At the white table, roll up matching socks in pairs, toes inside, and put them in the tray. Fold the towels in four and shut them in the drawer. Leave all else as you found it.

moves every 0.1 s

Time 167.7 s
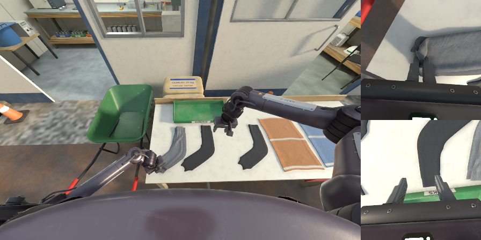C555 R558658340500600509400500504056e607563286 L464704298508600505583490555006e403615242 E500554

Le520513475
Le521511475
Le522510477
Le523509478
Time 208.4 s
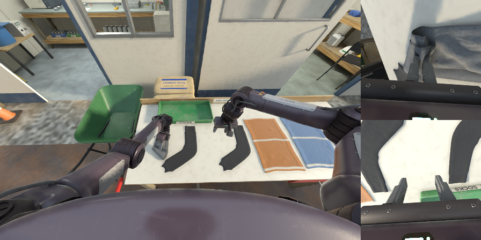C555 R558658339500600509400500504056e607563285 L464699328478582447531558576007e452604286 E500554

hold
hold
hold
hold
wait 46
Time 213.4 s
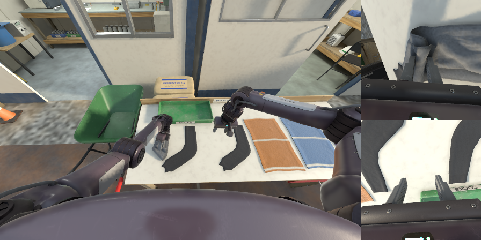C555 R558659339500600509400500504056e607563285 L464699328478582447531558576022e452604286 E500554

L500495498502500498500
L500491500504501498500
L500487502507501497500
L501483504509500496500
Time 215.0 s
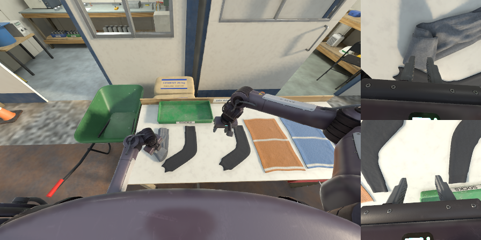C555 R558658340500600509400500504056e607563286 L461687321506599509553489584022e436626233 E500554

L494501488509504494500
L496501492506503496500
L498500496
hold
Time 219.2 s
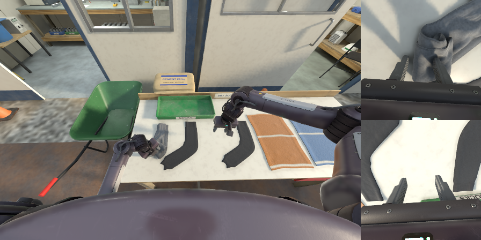C555 R558658340500600509400500504056e607563286 L459687319516597516568477569048e431625229 E500554

hold
L500501499
hold
hold
L501501499500500499488
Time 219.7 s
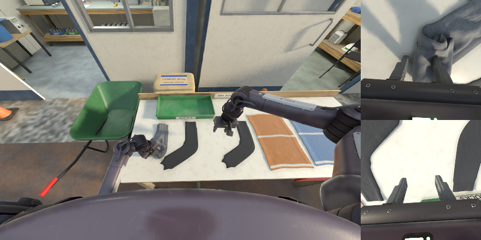C555 R558658340500600509400500504056e607563286 L459688319517597517568476569048e430625229 E500554

L502501500501500498500
L502501500502500498500
L502501500502500498500
L501501499501500499497
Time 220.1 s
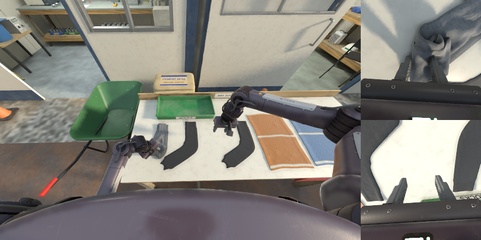C555 R558658340500600508400500504056e607563286 L460687320520596520567472568034e429625227 E500554

hold
hold
hold
L500502499502500498490
L500502499504500496500
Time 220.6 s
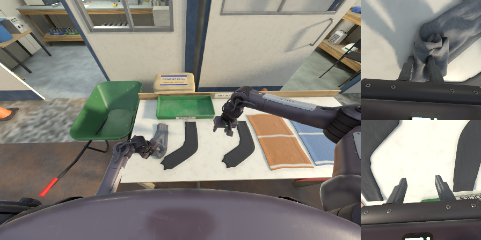C555 R558658340500600508400500504056e607563286 L461687320521595521567470568024e428624227 E500554

L499502498504500496500
L499502498503499496500
L499502499502500498500
hold
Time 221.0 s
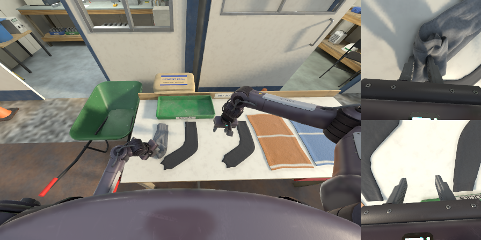C555 R558658340500600509400500504056e607563286 L461687320526593527565463566024e426623224 E500554

hold
hold
L499502498500499500493
L500502499502499498500
L500501499504500495500
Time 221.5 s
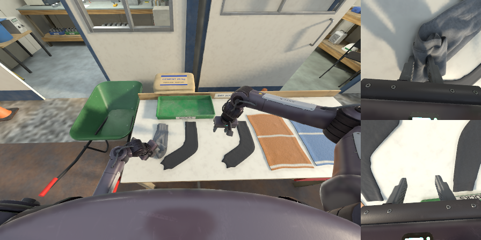C555 R558658340500600509400500504056e607563286 L461687320527592528565461566024e425623223 E500554

L501502499505500494490
L501502500505499495500
hold
L500501499500500499500
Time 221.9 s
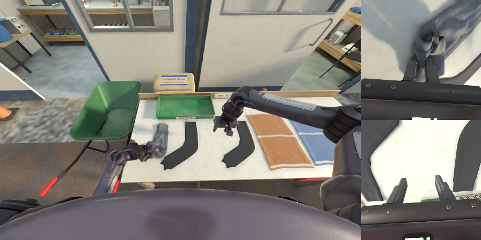C555 R558658340500600509400500504056e607563286 L461687321533588534561452563016e424622219 E500554

hold
L500502499500500500500
hold
L499501499
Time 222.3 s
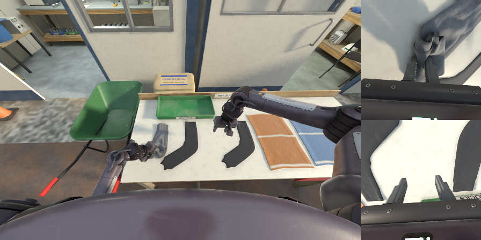C555 R558658340500600509400500504056e607563286 L461687321534588534561452563016e424622219 E500554

hold
hold
L500499499500500500500
hold
hold
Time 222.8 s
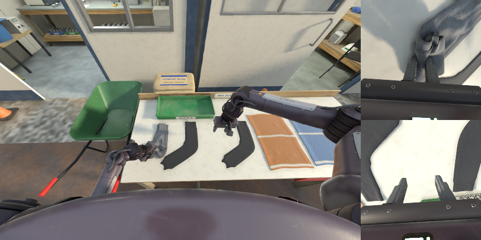C555 R558658340500600509400500504056e607563286 L461687320534588534561452563015e424622219 E500554

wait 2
L499501500500500500492
L499501500500500500492
L500500499500500500492
L500500499
hold
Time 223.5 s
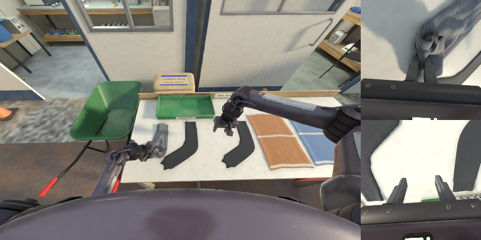C555 R558658340500600509400500504056e607563286 L461687321534587535561451562010e423622219 E500554

L499501499499500500495
L499501499499500500495
L499501499500500501495
hold
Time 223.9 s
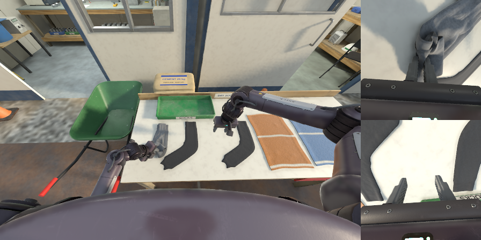C555 R558658340500600509400500504056e607563286 L461687321534588535561452562009e423622219 E500554

hold
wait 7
Le515503499
Le529505497
Le535505497
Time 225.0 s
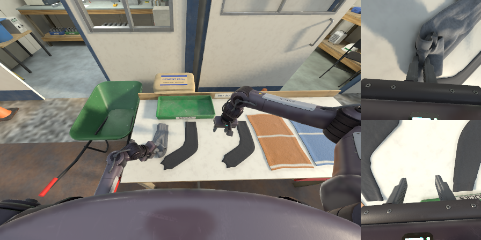C555 R558658340500600509400500504056e607563286 L461687321534587535561452562009e429623218 E500554

Le536504498
Le536502499
Le535500501
Le534499502
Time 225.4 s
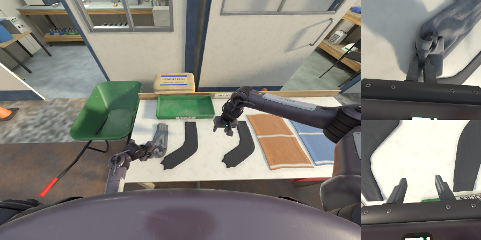C555 R558658340500600509400500504056e607563286 L461687321534587535562452562009e444624217 E500554

L499501498e528498503
L500498498497499502500e514499504
L500495498494500505500
L499491499491500507500
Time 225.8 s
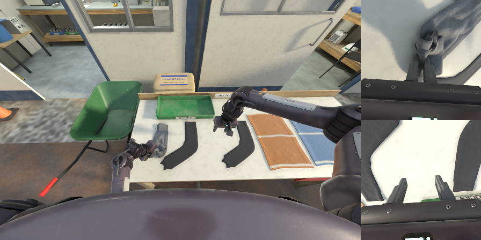C555 R558658340500600509400500504056e607563286 L461686321530590531563456564009e451623218 E500554

L499488501490499509500
L500487503490497509500
L500488505489494509500
L500489507489492508500
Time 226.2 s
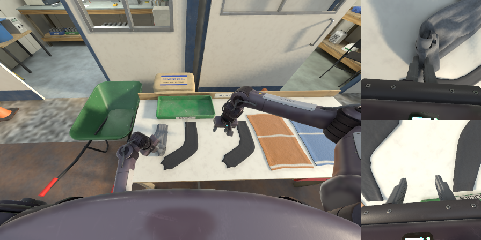C555 R558658340500600509400500504056e607563286 L461681322517597517564476573008e449625224 E500554

L500490508489492508500
L501491509489492508500
L501491509489491508500
L501493509489491508500
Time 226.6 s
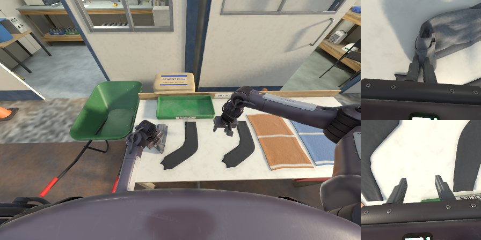C555 R558658340500600509400500504056e607563286 L462677326503600502556496583008e447626237 E500554

L503495509489490507500
L503497509489490506500
L504498509489490505500
L504498510489490505500
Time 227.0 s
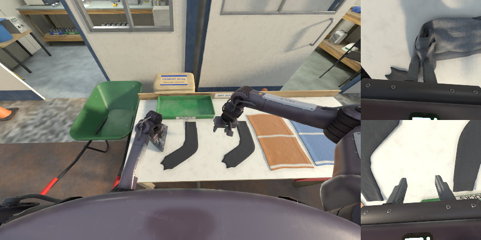C555 R558658340500600509400500504056e607563286 L463676331495599485542516589008e448624251 E500554

L504499510489490505500
L504500510489490505500
L503501510490491504500
L501503510490492503500
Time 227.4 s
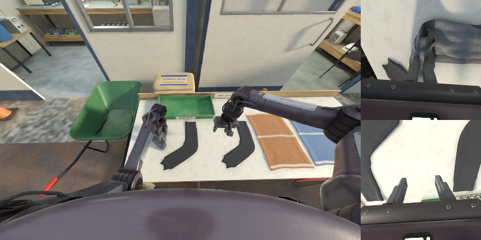C555 R558658340500600509400500504056e607563285 L465676335491594467527534590008e451619265 E500554

L500505509491492502500
L499506510492492502500
L499507510492492502500
L499507510492493501500
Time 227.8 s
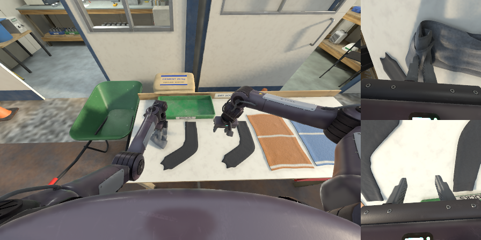C555 R558658340500600509400500504056e607563285 L466679340492588454515547587008e452610279 E500554

L499506508493494501500
L499504506495495501500
L499502501497497501500
hold
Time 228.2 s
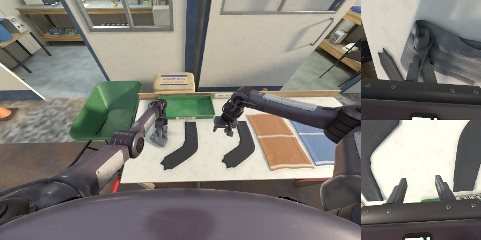C555 R558658339500600508400500504056e607563285 L466681344495584446508554583008e452597292 E500554

hold
hold
hold
L498498496499499500500
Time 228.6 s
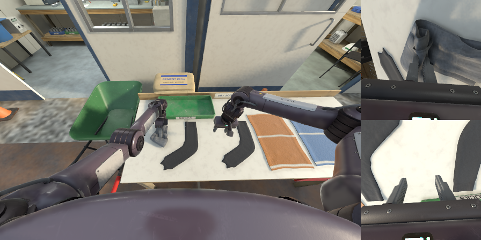C555 R558658339500600509400500504056e607563285 L466682344495584446508554584008e452597293 E500554

hold
hold
hold
hold
hold
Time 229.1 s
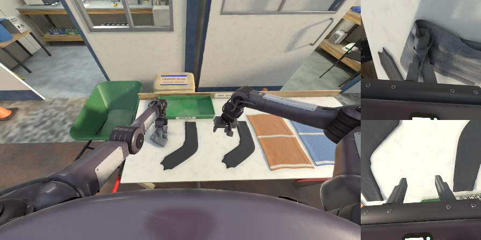C555 R558658339500600509400500504056e607563285 L466682344495583445508555583008e452595294 E500554

hold
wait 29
L498498495
L498498494
hold
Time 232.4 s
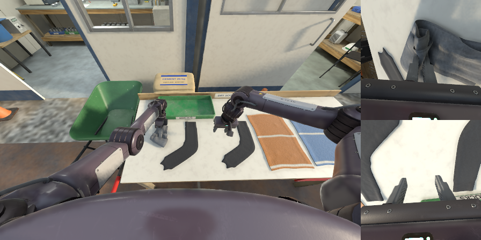C555 R558658339500600508400500504056e607563285 L465682344495584445508555583008e452596293 E500554

hold
hold
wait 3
L499498496500500500516
hold
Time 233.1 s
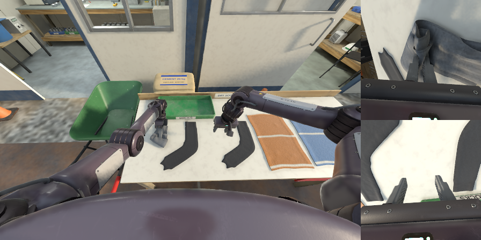C555 R558658339500600509400500504056e607563285 L466682343495583445508555583008e452597293 E500554

hold
hold
hold
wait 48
L499495498503500500500
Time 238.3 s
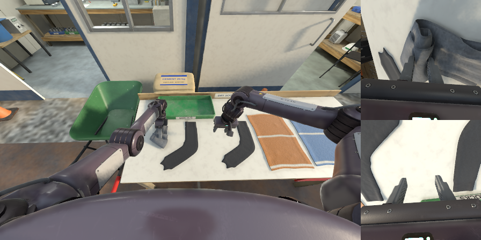C555 R558658339500600509400500504056e607563285 L466682343495583445508555583024e452596293 E500554

L499490499505500499500
L499486499508500499500
L499482502511500499500
L499483500513502499500
